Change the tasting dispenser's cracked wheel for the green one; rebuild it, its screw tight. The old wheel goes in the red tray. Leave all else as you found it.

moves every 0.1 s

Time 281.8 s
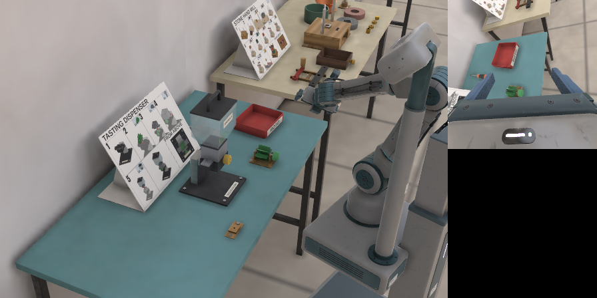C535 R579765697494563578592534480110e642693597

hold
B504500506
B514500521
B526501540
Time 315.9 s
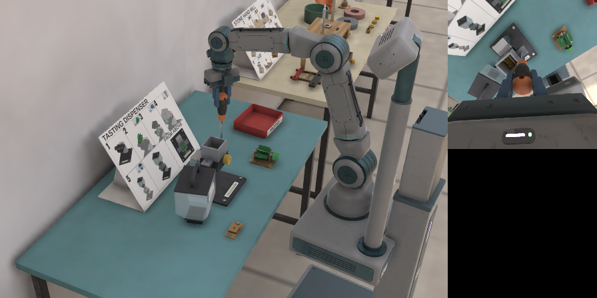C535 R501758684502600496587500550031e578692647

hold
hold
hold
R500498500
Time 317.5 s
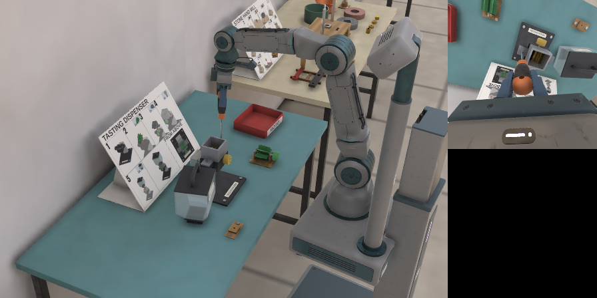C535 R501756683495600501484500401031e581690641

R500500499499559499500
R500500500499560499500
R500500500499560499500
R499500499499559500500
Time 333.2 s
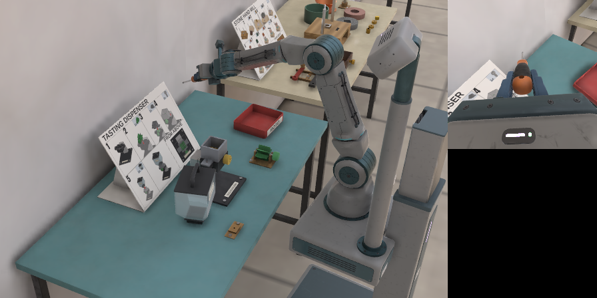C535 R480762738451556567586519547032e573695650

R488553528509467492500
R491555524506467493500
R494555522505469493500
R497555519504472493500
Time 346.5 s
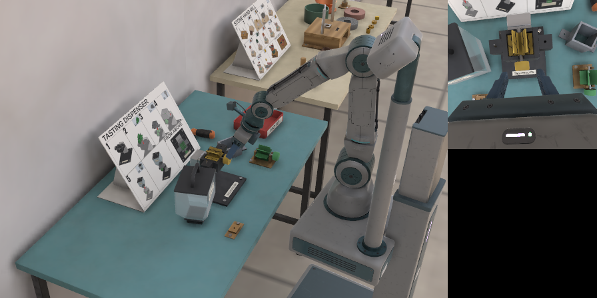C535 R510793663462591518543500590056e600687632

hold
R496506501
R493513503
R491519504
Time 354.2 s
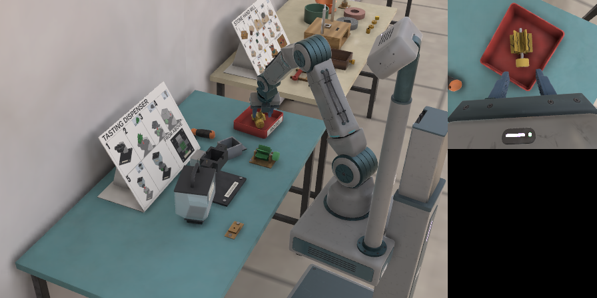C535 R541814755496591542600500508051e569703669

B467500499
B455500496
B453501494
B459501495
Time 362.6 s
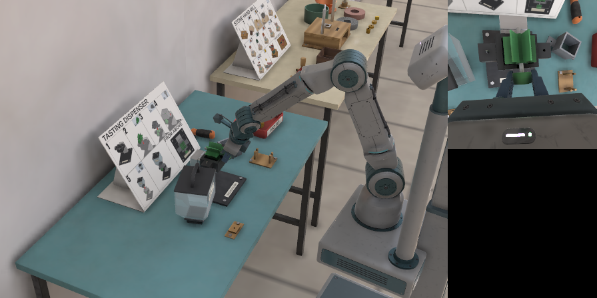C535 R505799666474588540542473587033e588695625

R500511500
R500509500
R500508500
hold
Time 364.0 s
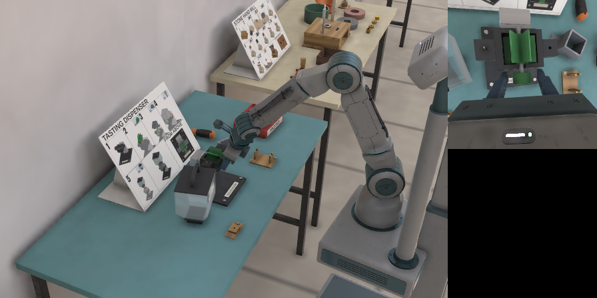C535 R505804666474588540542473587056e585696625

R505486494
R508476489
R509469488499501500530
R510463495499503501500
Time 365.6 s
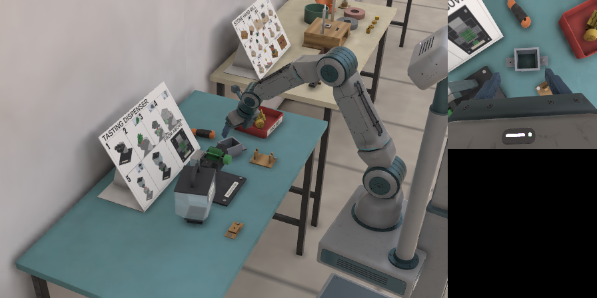C535 R512805711474589539581498559086e584700642

R499537519499503502500
R497527512
R497518508500501500500
R497508504
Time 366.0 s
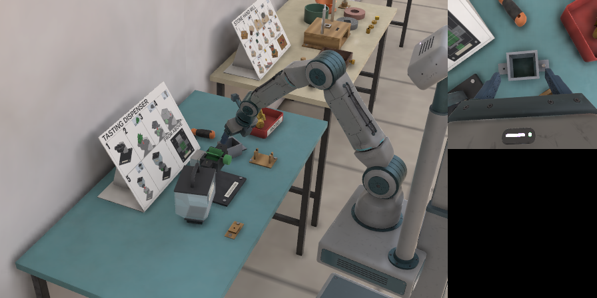C535 R511815717475589539582499557086e577706649

hold
hold
hold
R499506503
R497513507500500501500
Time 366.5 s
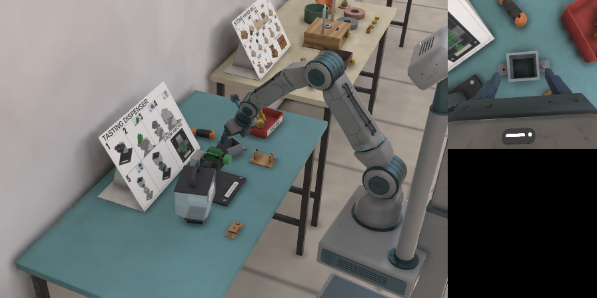C535 R511816717474589539582499557086e576708649

R495520510
R494522511
R494520510
R495516508
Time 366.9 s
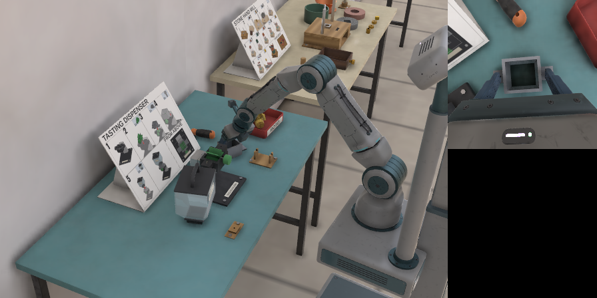C535 R508825721474588539582500557086e571713655

R498509504
hold
hold
R500500500500500500460
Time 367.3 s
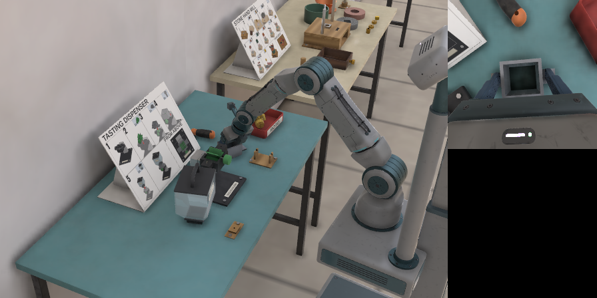C535 R508827722474588539582500557086e570715656

R500500500500500500460
R500500500500500500460
R500500500500500500490
R500500500500500500490
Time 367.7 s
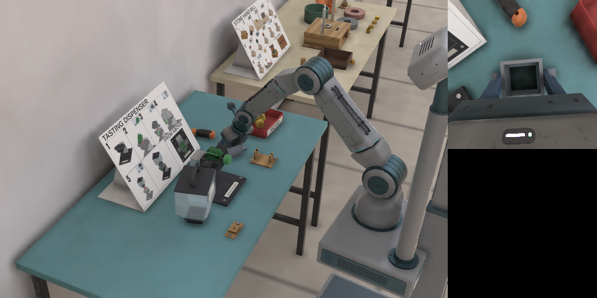C535 R508828722474588539582500557072e570715656

R500500500500500500490
hold
hold
hold
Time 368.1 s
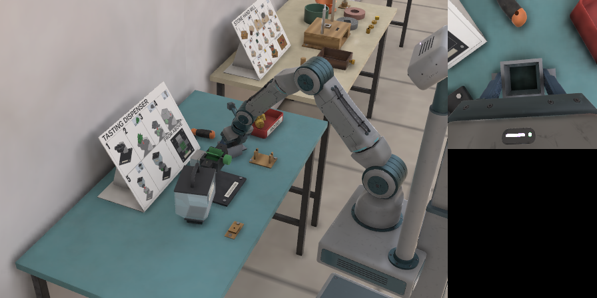C535 R508828722474588539582500557072e570715656

hold
R500493500
R500485500
R500474498
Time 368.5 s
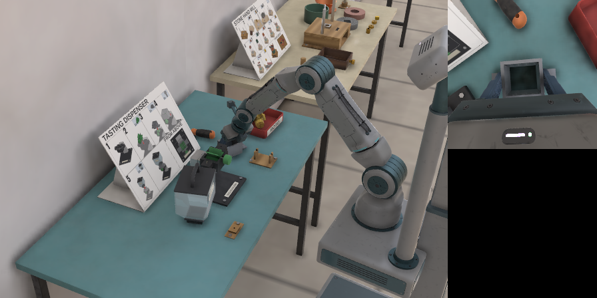C535 R508825722474588539582500557072e571714655

R498467495500499500500
R496459488500497500500
R494454482500495500500e519479482
R492449478500494500500
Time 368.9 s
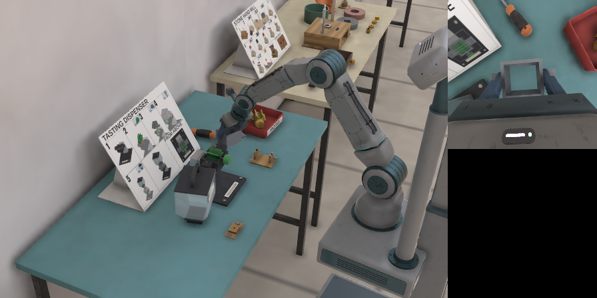C535 R506808718472588538580500560072e579706650

R489448476500494500500
R488448476500493500500
R486449474500492500500
R482453470500491500500
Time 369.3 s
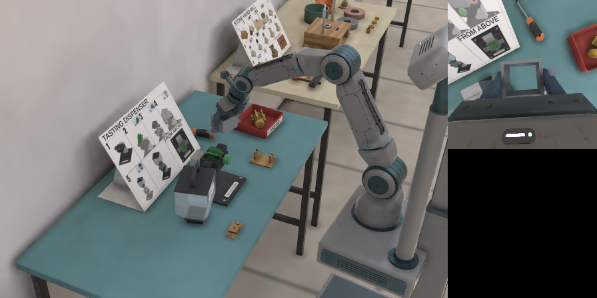C535 R501785707468588535573500568072e587699643

R477459466500489500500
R475472459499486500500
R476485452499484500500
R487502449500485500500
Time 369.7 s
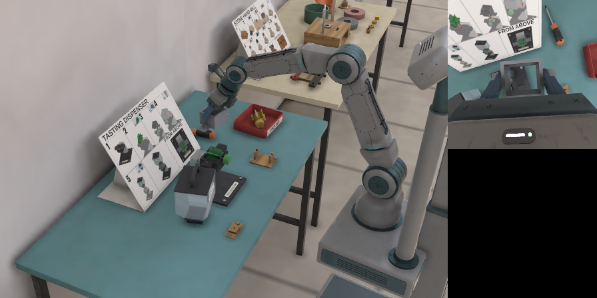C535 R491773690462589527559500581072e590696639

R499516450500486500500
R507522459500489501500
R509524472500492500500
R506522485
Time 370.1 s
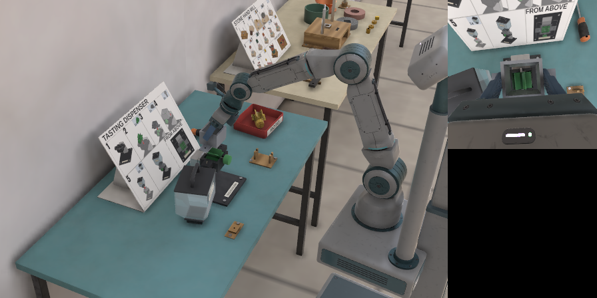C535 R492781672458588521544500590072e593694635

R502517495
R500510500
hold
hold
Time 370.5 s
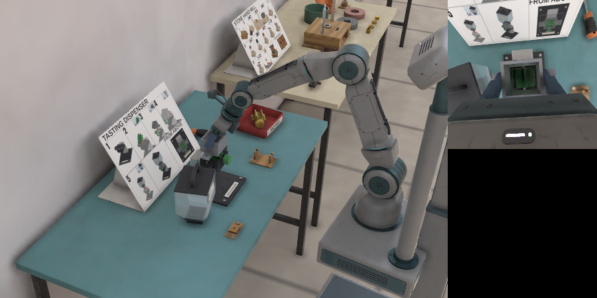C535 R492786671458589520543500590072e592695635

hold
R501502500
R501505500500500501500e501501505
R500506500e501501507
R500506501e499502506
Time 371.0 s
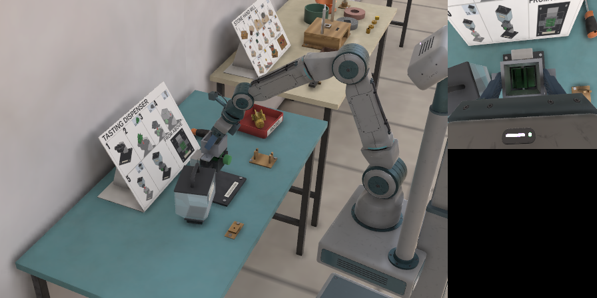C535 R492788671457588520543500590072e592695637

R500507500
R500507500
R500507500
R500507500
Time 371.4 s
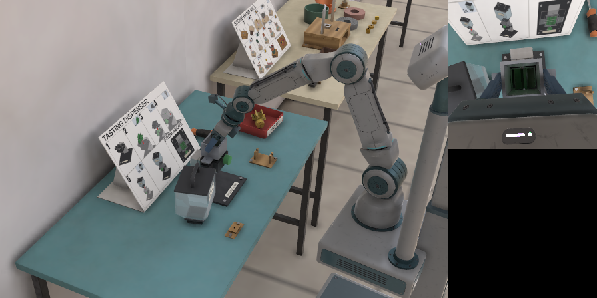C535 R492791671457588520543500590072e591696638

R500507500
R500506500
R500503500
hold
hold
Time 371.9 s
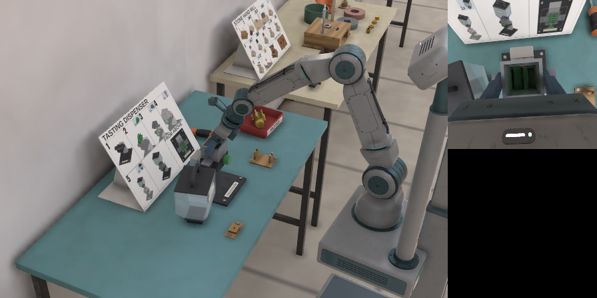C535 R492793671458588520543500590072e590696638

R500503500500500500514
hold
hold
hold
hold
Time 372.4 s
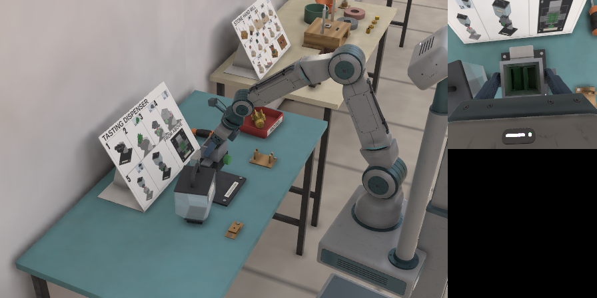C535 R492794671458588520543500590086e590696638

hold
R504493499
R508485497
R512474495500500501500
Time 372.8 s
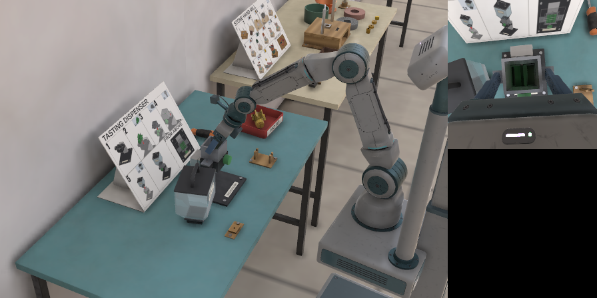C535 R494789670457588520543500590086e592695637

R514469496500500501464
R511471508502501504500
R505479524504503507500
R495491543506504510500
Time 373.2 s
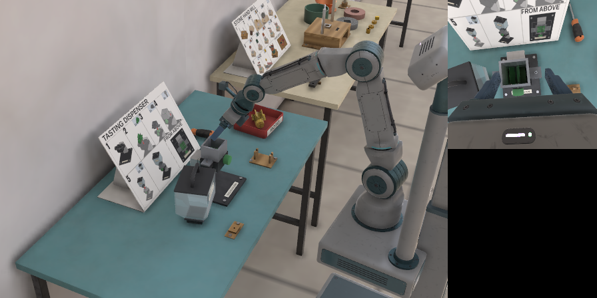C535 R498778676451584525546500589086e601692634

R487499555508504513500e493506519
R482507559509503514500e487510528
R480511559510502515500e481513529
R479517557509500514500
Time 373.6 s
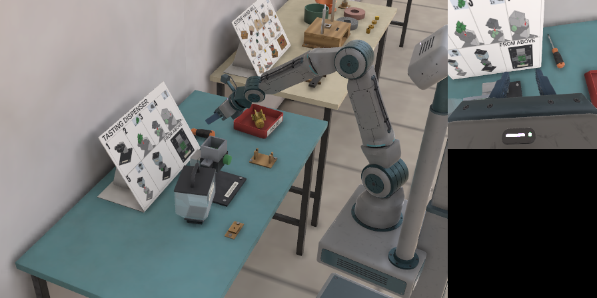C535 R490782701437568537549498587050e596695644

R481522554508499514500
R486527553507498513500
R492531550507496512500
R502535550506495510500
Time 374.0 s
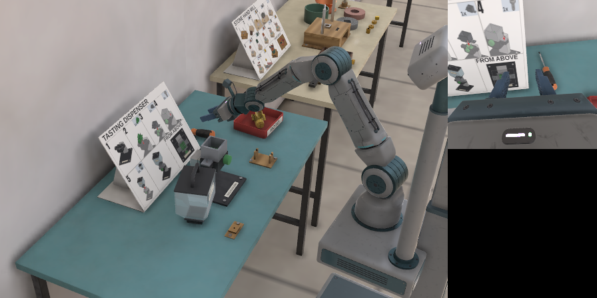C535 R485794723424552539545498589050e582706654

R509537546505494510500
R516538543503494509500
R519539539502494507500
R513537533501495506500e500535539
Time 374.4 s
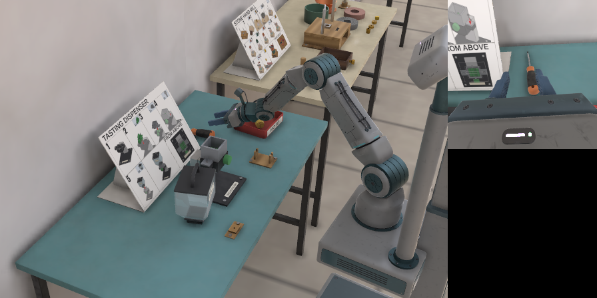C535 R492811741416542534537499593050e578720672

R504535526501496504500e498535533
R497527517501498502500
R494517508
R495507502500500501500
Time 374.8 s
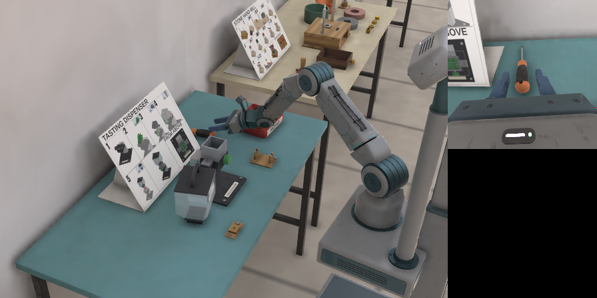C535 R490821747414539531534500594050e576732682

hold
R500500500
R500500500
R499501500
R497504500
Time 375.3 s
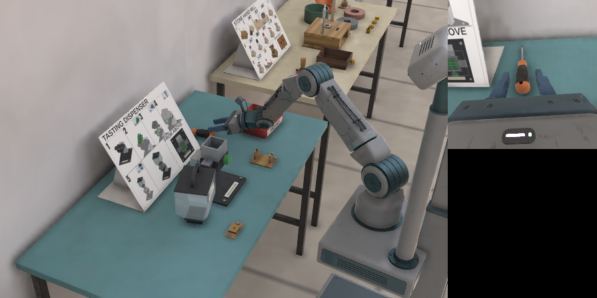C535 R490822747413539531534500594050e576733682

R495508501500501500500
R491512502
R489515503500501500500
R488516504
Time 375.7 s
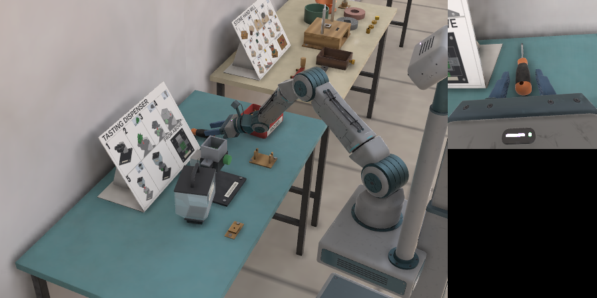C535 R486827748414539532535500594050e573737683

R488515505500501500500
R489512504
R492509503
R496504502
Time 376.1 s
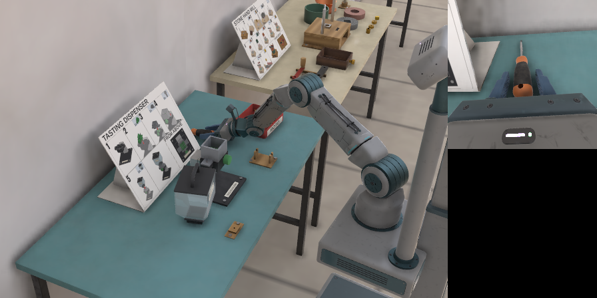C535 R482832750414539533536500593050e569744684

hold
hold
R500500499500500500460
R500500500500500500460
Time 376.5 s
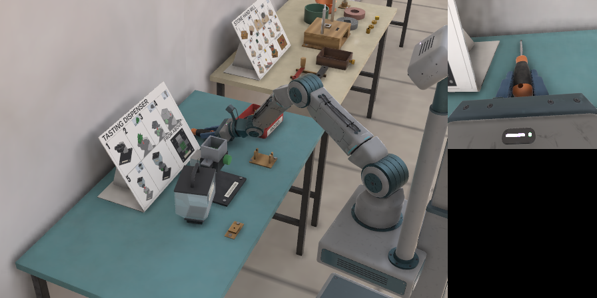C535 R481832750414539533536500593033e569744684

R500500500500500500467
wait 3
R500492500
R501483499
R502471498499503499500
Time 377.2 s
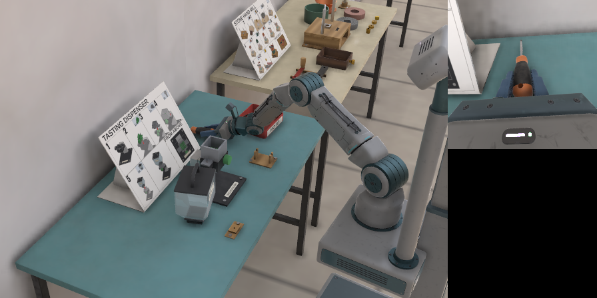C535 R482829750414539533536500593033e570742683

R502463496497508497500
R504454491494515495500
R508449487492522493500
R511447483489526492500
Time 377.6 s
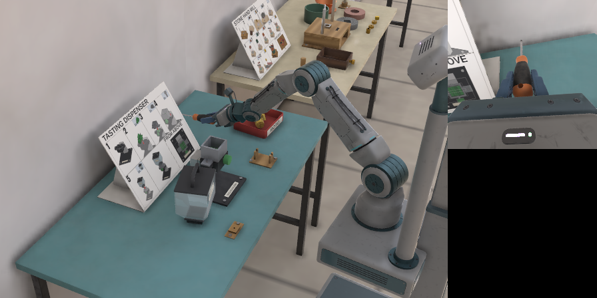C535 R484810747426548547555503583033e571724669

R512449479486527492500
R513450475484526493500
R514452470481526493500
R514454466478525493500e510480468
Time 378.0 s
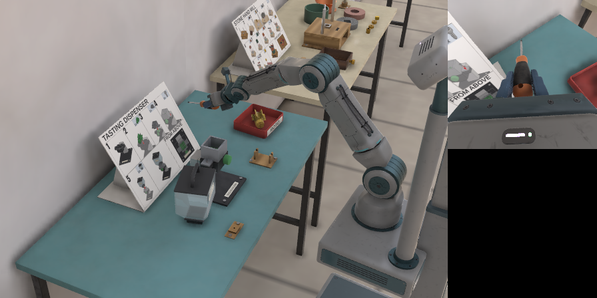C535 R490788737454567558584512553033e573709648

R514456462475523494500e511485479
R513458457472520494500
R513459454470517494500
R511461451468513493500
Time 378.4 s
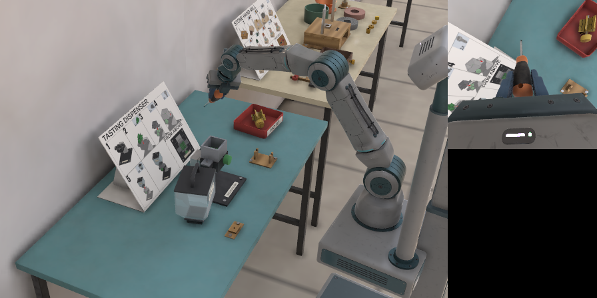C535 R496770719477589538597518518033e578704643

R509462448467509492500
R508463446467505491500
R506466446467500490500
R504471453471497490500
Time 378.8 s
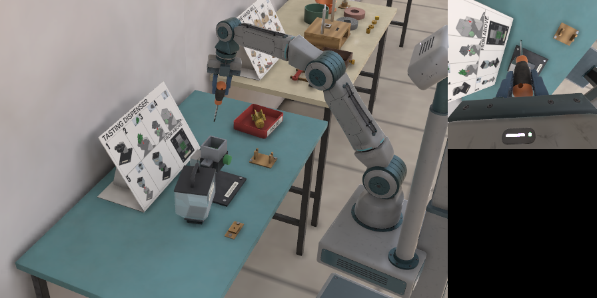C535 R499754696491599494600509501033e575707649

R503481463476496491500
R503498474483496494500
R502513484489497496500
R500519492494499498500
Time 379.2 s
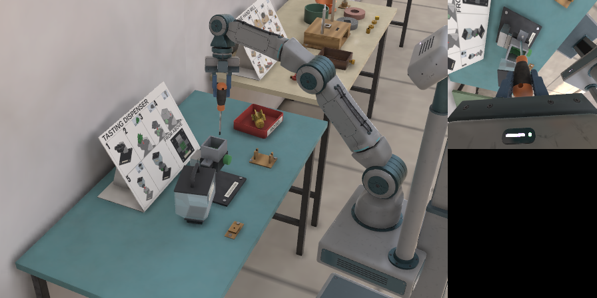C535 R500752684501595468600500505033e571713654

R499517497
R500510500
hold
hold
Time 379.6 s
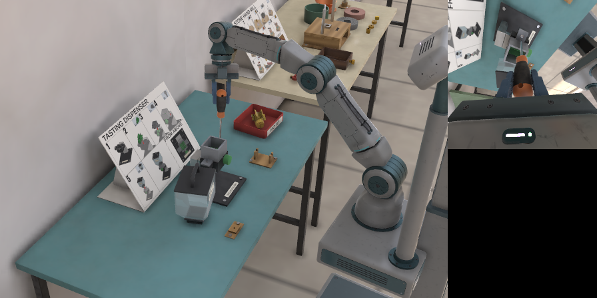C535 R500756683502594466600500505033e571713653

hold
R503502501502500500500
R504503503503500500500
R503502502
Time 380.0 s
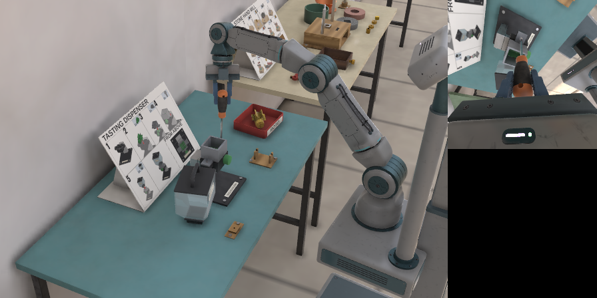C535 R501757684502595469600500505033e572712653

R501501501
hold
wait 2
R500500499
R501501498
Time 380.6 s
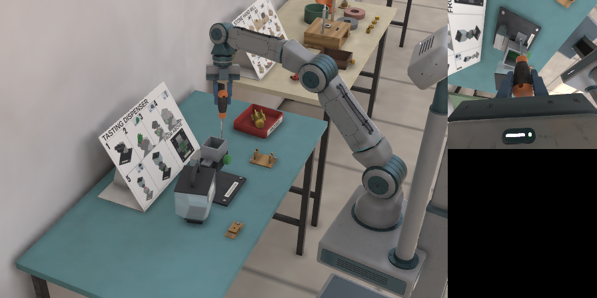C535 R501758684502595469600500505033e572711652

R501502497
R501503498
R500504499
R500505500
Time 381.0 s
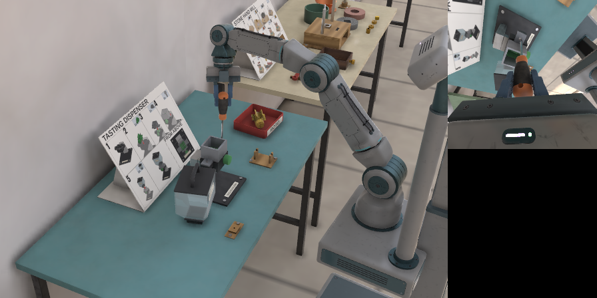C535 R502759683502595469600500505033e573710652

hold
R499505500500500500500
R499505500
hold
R499504500
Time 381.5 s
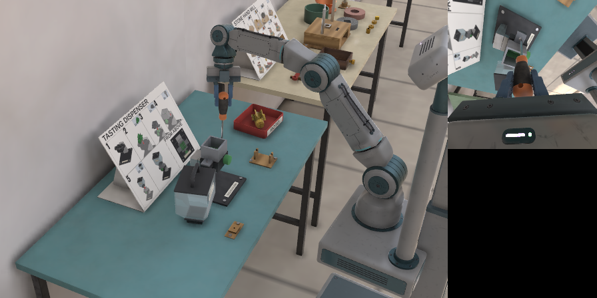C535 R502759683501595469600500505033e573710652

R499499500
R499494500
R500493500
hold
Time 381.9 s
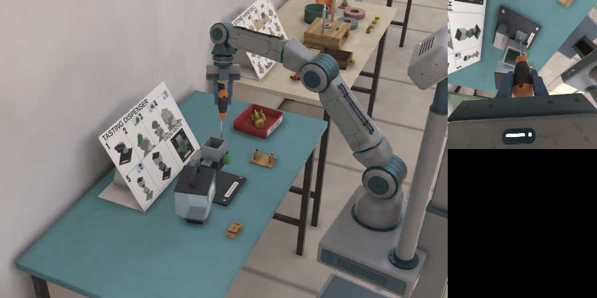C535 R501757683501595469600500505033e573710652

hold
hold
R499501501
R499502503
hold
